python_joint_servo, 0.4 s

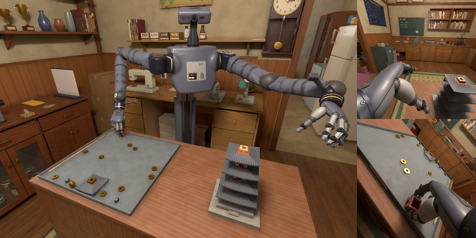R joints 77 145 -138 127 12 -6 53, 104 -483 38, 0 0 -100, 96 -28 0, 35, tips 15 21 124, 24 71 125, 7 72 125, -10 40 66, -21 39 59. L joints 73 17 -33 32 91 -58 -16, 786 145 293, 3 -70 -71, -93 24 -28, 96, tips 15 12 123, 21 -106 124, 4 -106 125, -13 -107 122, -28 -104 102. Torso joints 711. Base. Camera 1151 -387 580, -88 23 -42, 26 97 -1
right.servo_j([1.350, 2.537, -2.413, 2.215, 0.201, -0.107, 0.922])
right.gripper.move(0.035)
right.move_thumb(0.015, 0.021, 0.124)
right.move_index(0.024, 0.071, 0.125)
right.move_middle(0.007, 0.072, 0.125)
right.move_ring(-0.010, 0.040, 0.066)
right.move_little(-0.021, 0.039, 0.059)
left.servo_j([1.282, 0.301, -0.579, 0.559, 1.591, -1.017, -0.276])
left.gripper.move(0.096)
left.move_thumb(0.015, 0.012, 0.123)
left.move_index(0.021, -0.106, 0.124)
left.move_middle(0.004, -0.106, 0.125)
left.move_ring(-0.013, -0.107, 0.122)
left.move_little(-0.028, -0.104, 0.102)
torso.move(0.711)
base.move(0.000, 0.000, 0.000)

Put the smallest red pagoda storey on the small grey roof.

right.servo_j([1.346, 2.538, -2.410, 2.217, 0.202, -0.106, 0.923])
right.gripper.move(0.016)
right.move_thumb(0.017, 0.042, 0.120)
right.move_index(0.023, 0.059, 0.123)
right.move_middle(0.006, 0.060, 0.122)
right.move_ring(-0.010, 0.040, 0.062)
right.move_little(-0.021, 0.040, 0.056)
